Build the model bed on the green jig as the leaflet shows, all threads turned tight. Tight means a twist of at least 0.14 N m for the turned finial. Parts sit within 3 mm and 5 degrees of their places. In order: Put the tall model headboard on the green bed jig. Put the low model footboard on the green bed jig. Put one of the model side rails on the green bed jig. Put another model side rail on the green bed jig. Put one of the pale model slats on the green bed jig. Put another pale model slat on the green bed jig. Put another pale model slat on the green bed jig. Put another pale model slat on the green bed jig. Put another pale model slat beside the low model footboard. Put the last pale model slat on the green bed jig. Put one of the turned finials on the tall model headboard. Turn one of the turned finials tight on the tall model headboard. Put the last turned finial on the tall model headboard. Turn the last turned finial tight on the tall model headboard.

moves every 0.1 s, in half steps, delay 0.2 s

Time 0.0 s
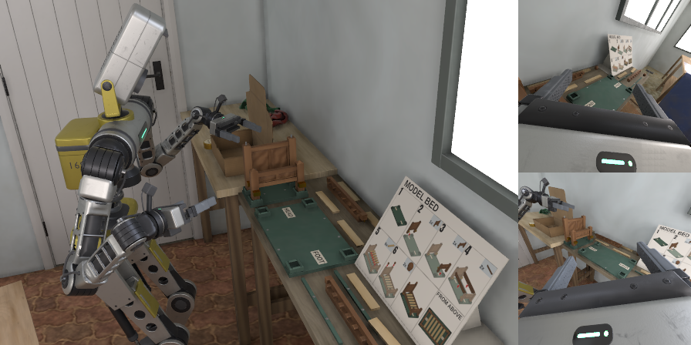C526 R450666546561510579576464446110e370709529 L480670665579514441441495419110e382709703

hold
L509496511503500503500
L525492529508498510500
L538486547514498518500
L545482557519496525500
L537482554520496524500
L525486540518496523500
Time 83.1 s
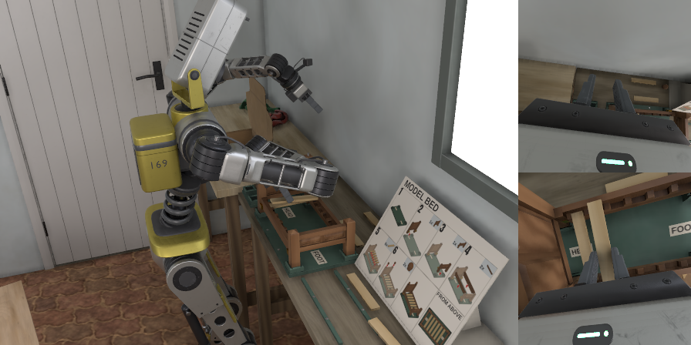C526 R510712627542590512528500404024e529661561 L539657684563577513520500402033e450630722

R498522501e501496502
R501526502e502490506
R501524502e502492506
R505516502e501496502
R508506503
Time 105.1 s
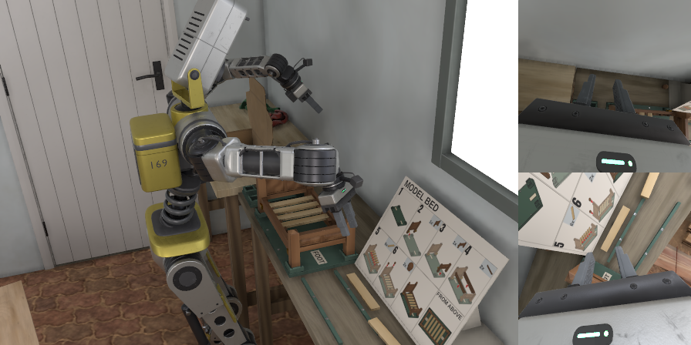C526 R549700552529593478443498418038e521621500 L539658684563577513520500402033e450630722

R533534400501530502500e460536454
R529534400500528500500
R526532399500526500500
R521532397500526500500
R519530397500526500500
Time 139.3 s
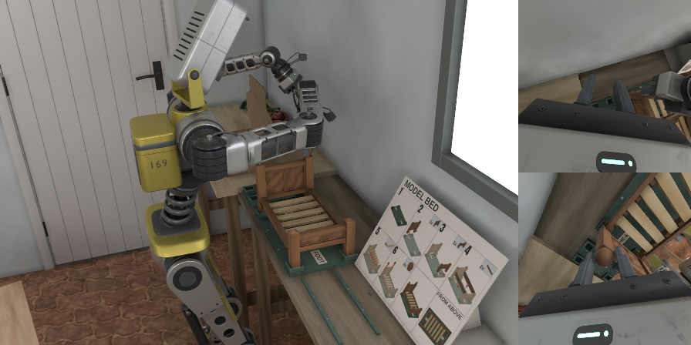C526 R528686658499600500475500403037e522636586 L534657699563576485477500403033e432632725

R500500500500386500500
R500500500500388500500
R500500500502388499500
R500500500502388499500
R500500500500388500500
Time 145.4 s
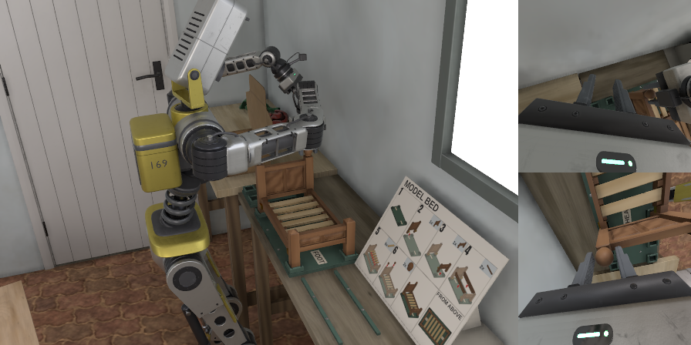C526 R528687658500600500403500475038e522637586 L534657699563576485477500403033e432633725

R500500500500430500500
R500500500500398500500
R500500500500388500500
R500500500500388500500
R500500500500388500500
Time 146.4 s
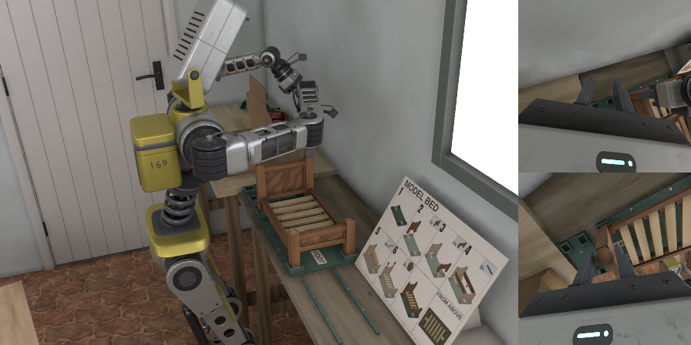C526 R528687658500600500506500400037e523636586 L534657699563576485477500403033e432633725

R500500500500388500500
R500500500502388499500
R500500500502386499500
R500500500500386500500
R501500502500388500500
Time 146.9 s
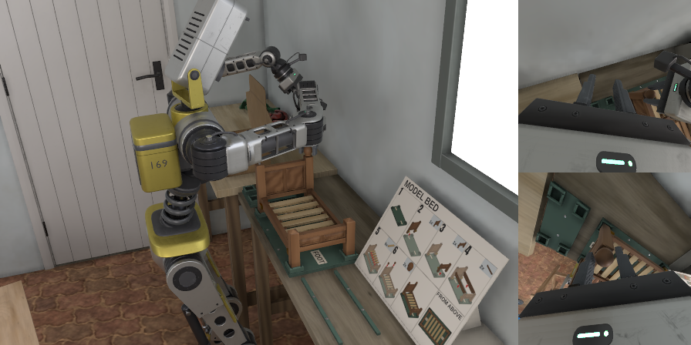C526 R528687658500600500594500465037e523635586 L534657699563576485477500403033e432633725

R500500500500388500500
R500500500500388500500
R500500500500388500500
R500500500502386499500
R500500500502386499500
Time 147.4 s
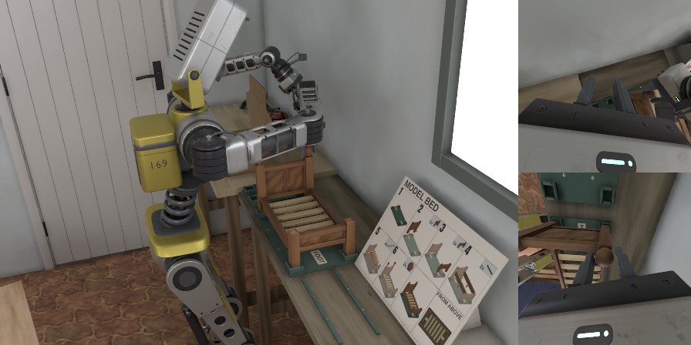C526 R528687658500600500577500563037e522634586 L534657699563576485477500403033e432633725

R500500500500388500500
R500500500500388500500
R500500500500388500500
R500500500500386500497
R500500500500386500500
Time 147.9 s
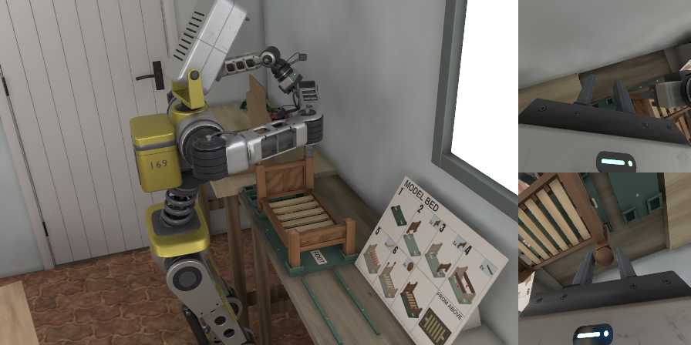C526 R528687658500600500484500599037e523634586 L534657699563576485477500403033e432633725

R500500500500412500500
R500500500500458500500
hold
hold
R500500500500500500488
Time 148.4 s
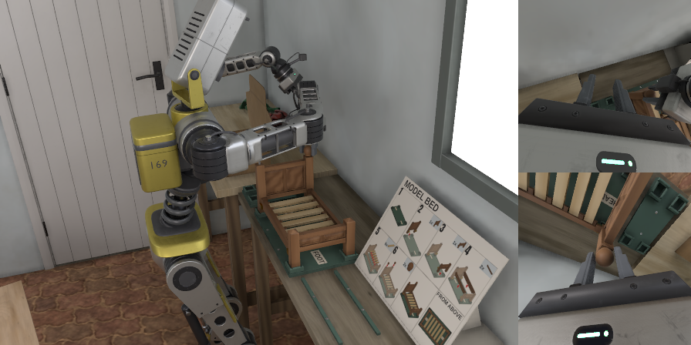C526 R528687658499600500417499555034e523634586 L534657699563576485477500403033e432633725

hold
hold
hold
R500500500500526500500
R500500500500570500493
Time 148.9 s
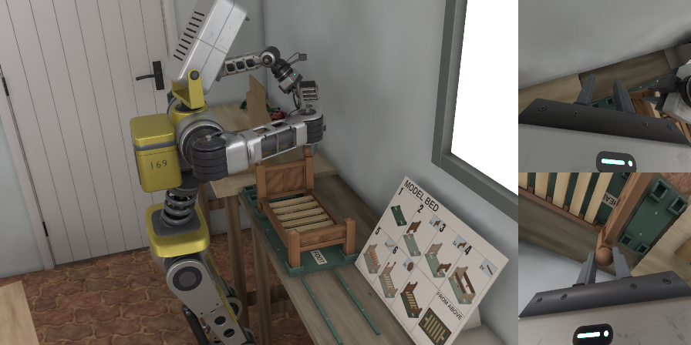C526 R528687658500600500417499555028e523634586 L534657699563576485477500403033e432633725

R500500500500600500504e501506502
R500500500498610501500
R500500500498612501500
R500500500500614500500
R500500500500614500500
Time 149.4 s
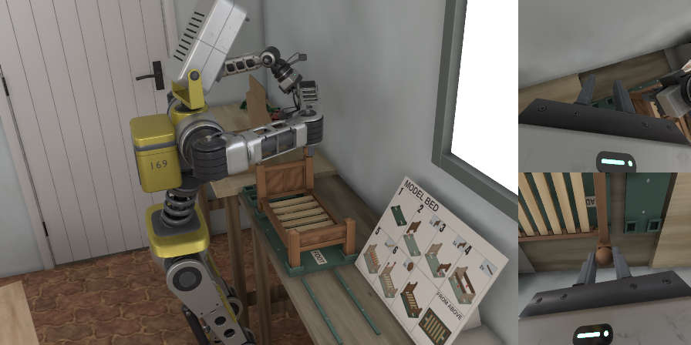C526 R528687658500600500466500594028e522635586 L534658699563576485477500403033e432633725

R500500500498614501500
R500500500498612501500
R500500500498612501500
R499500498500614500500e500508500 Le500498500
R499500498500614500500
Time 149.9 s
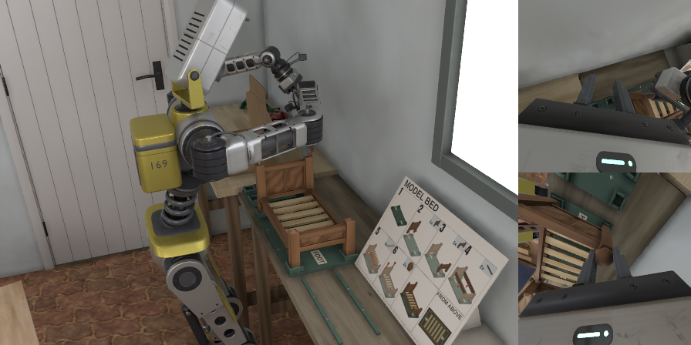C526 R528687658500600500565500576028e522634586 L534657699563576485477500403033e432633725

R500500500499612503500
R500500500499612503500
R500500500499614503500
R500500500501614502500
R500500500500612500500
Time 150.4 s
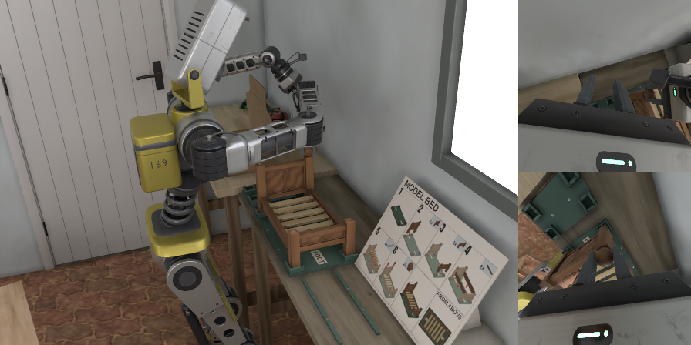C526 R528687658500600500598500482028e522636586 L534657699563576485477500403033e432633725

R500500500500612500500
R500500500500614500500
R500500500500614500500
R500500500501612502500
R500500500500612500500
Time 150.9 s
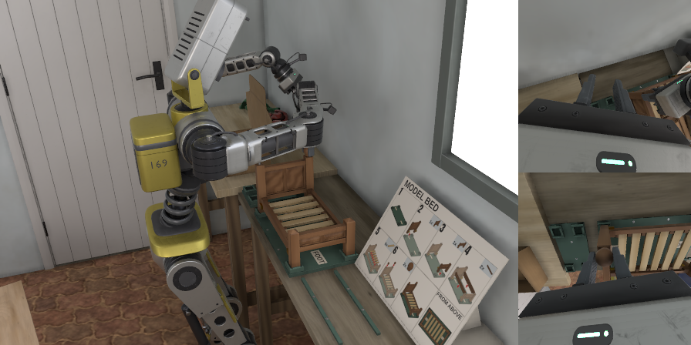C526 R528687658500600500533500406028e522636586 L534657699563576485477500403033e432633725

R500500500500612500500e499512503
R500500500500614500500
R500500500500614500500
R500500500500612500500
R500500500500588500500
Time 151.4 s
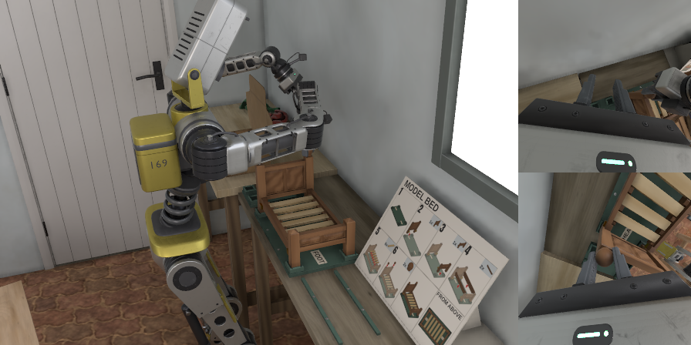C526 R528687658500600500435500424028e522638586 L534657699563576485477500403033e432633725

R500500500500544500500
hold
hold
R500500500500500500510
R500500500500500500508
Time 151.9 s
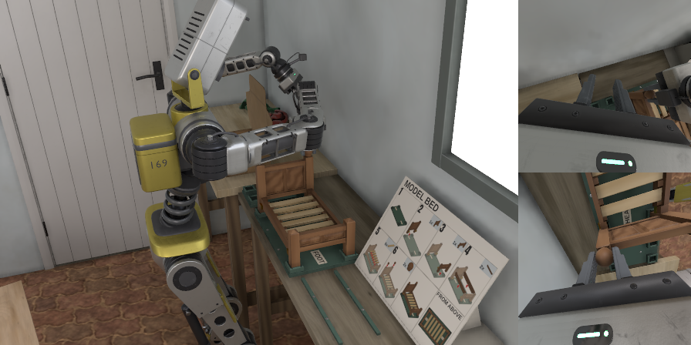C526 R528687658500600500403500475028e522638586 L534657699563576485477500403033e432633725

R500500500500492500500
R500500500500454500500
R500500500500412500500
R500500500500390500500
R500500500500388500500
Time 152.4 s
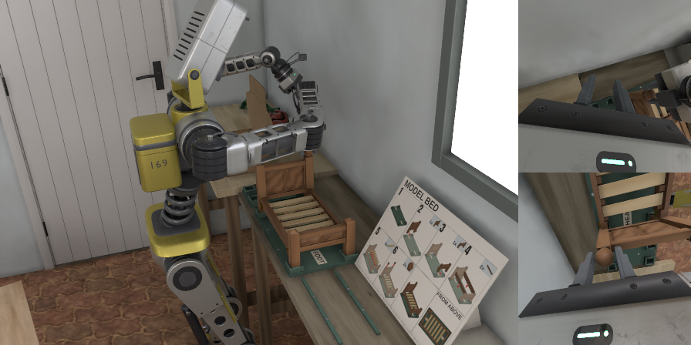C526 R528687658500600500408500462036e522638586 L534657699563576485477500403033e432633725

R500500500500388500500
R501500502500386500500
R501500502502386499500
R500500500502388499500
R499500498500388500500
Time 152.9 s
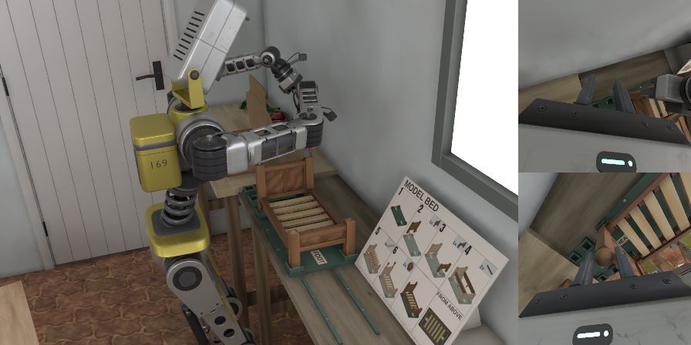C526 R528687658499600500485500401036e522637587 L534657699563576485477500403033e432633725

R500500500500388500500
R500500500500388500500
R500500500500386500500
R500500500500386500500
R500500500502388499500
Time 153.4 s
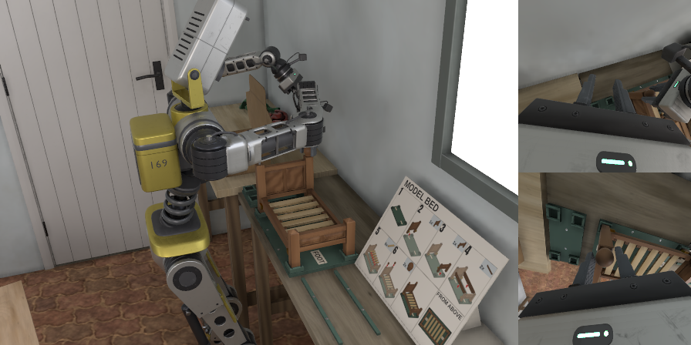C526 R528687658500600500578500438036e522636586 L534657699563576485477500403033e432633725

R500500500502388499500
R502500499500388500500
R500500500500386500500
R500500500500386500500
R500500500500388500500
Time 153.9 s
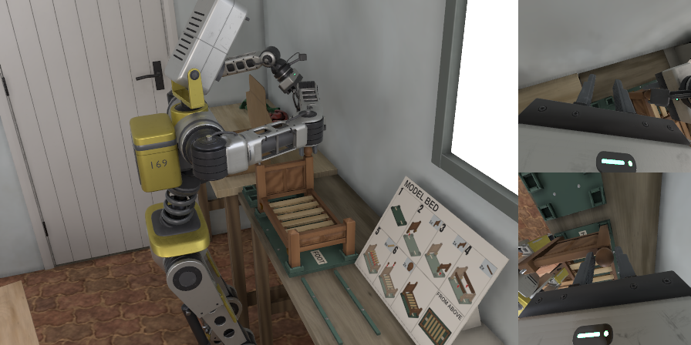C526 R528687658500600500593500536036e523635586 L534657699563576485477500403033e432633725

R500500500500388500500
R500500500500388500500
R500500500500388500500
R500500500500386500500
R500500500500386500497
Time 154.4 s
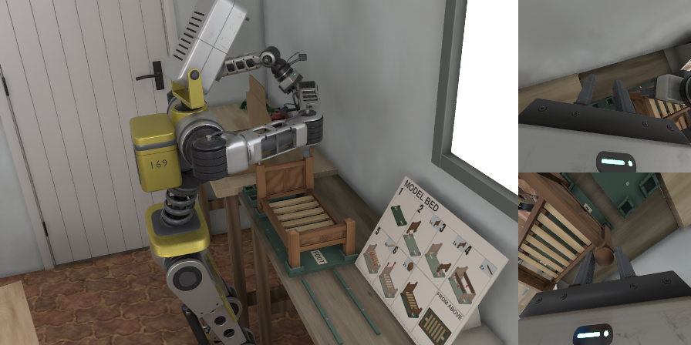C526 R528687658500600500515500599036e523634586 L534657699563576485477500403033e432633725

R500500500500388500500
R500500500500396500500
R500500500500434500500
R500500500500476500500
R500500500500496500500
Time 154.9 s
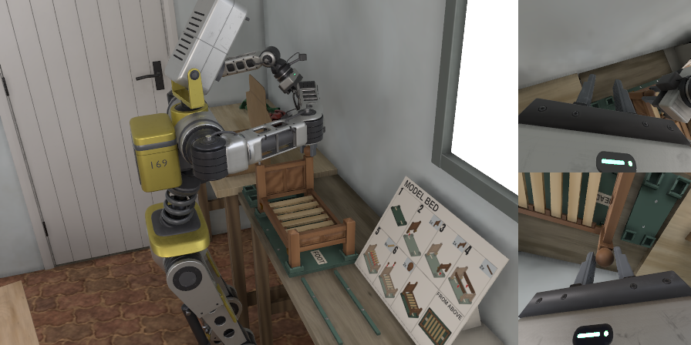C526 R528687658500600500423500564033e523634586 L534657699563576485477500403033e432633725

R500500500500500500488
hold
hold
hold
R500500500500508500500
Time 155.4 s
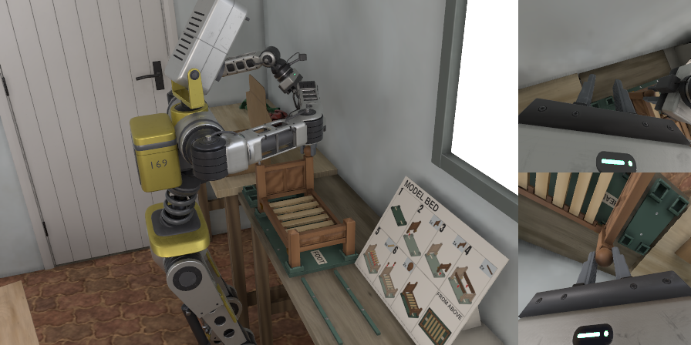C526 R528687658500600500417500555028e523634586 L534657699563576485477500403033e432633725

R500500500500546500500
R500500500500588500500
R500500500500608500500e501508502
R500500500500612500500 Le497494499
R500500500500614500500
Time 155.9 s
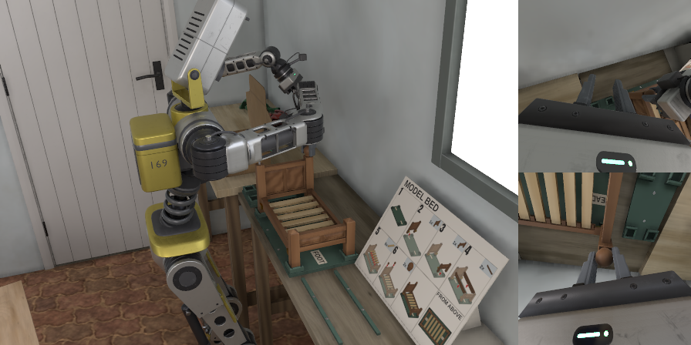C526 R528687658500600500448500585028e523634586 L534658699563576485477500403033e432633725

R500500500500614500500
R500500500500614500500
R500500500500612500500
R500500500500612500500
R500500500501612502500
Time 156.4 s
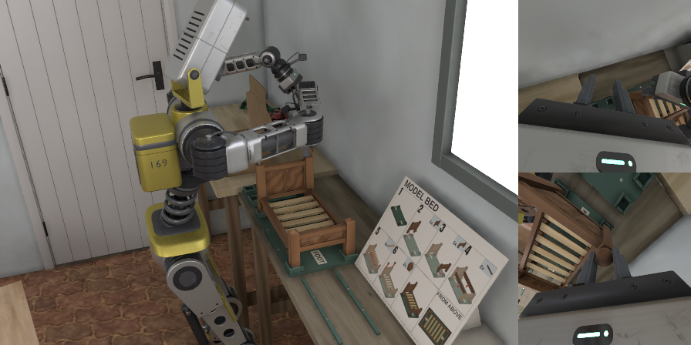C526 R528687658500600500548500588028e523635586 L534657699563576485477500403033e432632725

R500500500501614502500
R500500500498614501500e497506503
R500500500498612501500
R500500500500612500500
R500500500500614500500
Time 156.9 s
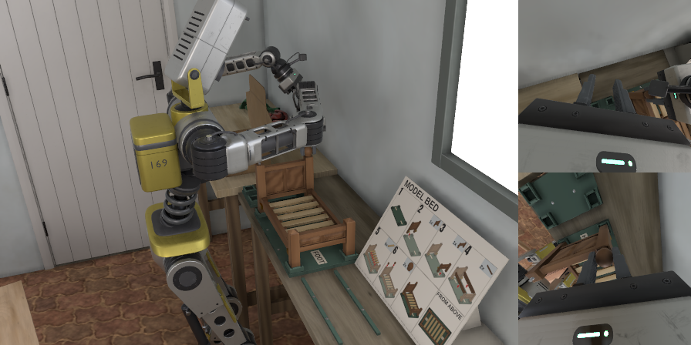C526 R528687658500600500600500503028e522635586 L534658699563576485477500403033e432632725

R500500500501614502500
R500500500500612500500
R500500500500612500500
R500500500501614502500
R500500500501614502500
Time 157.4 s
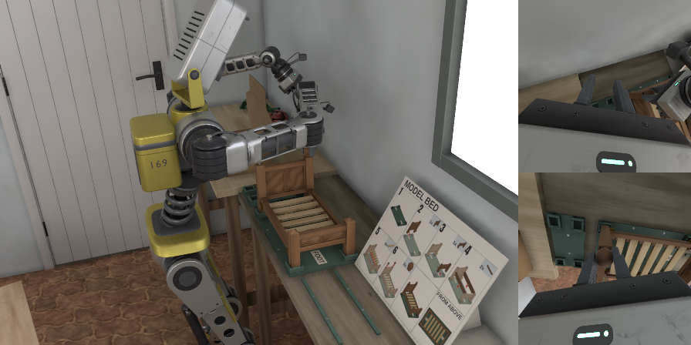C526 R528687658500600500553500415028e523636586 L534657699563576485477500403033e432632725

R500500500500612500500e499510503
R498500501500612500500
R500500500500614500500
R500500500500614500500
R500500500500612500500
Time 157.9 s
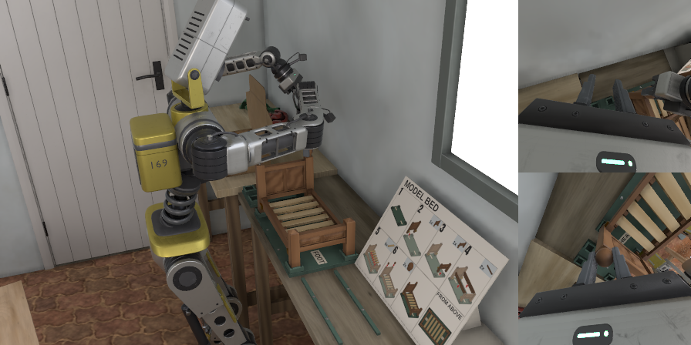C526 R528687658500600500452500412028e522637586 L534658699563576485477500403033e432632725

R500500500500604500500
R500500500500566500500
R500500500500526500500
hold
hold
